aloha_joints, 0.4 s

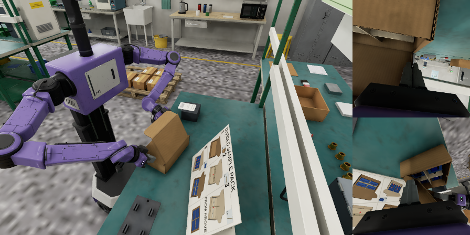R joints 80 66 80 111 -68 -43 -23, 502 -158 124, 24 60 -76, -93 37 -1, 0. L joints 80 42 57 127 -162 -98 143, 485 110 120, 92 -7 -38, 8 100 1, 6. Torso joints 797. Base. Camera 861 -582 820, -37 68 -63, 88 47 0
[1.399, 0.733, 0.990, 2.225, -2.836, -1.702, 2.494, 0.06, 1.392, 1.145, 1.400, 1.937, -1.187, -0.759, -0.397, 0.00, 0.797, 0.000, 0.000, 0.000]

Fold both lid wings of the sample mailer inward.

[1.406, 0.724, 1.039, 2.222, -2.731, -1.701, 2.477, 0.00, 1.420, 1.089, 1.474, 1.763, -0.906, -0.974, -0.652, 0.00, 0.797, 0.000, 0.000, 0.000]
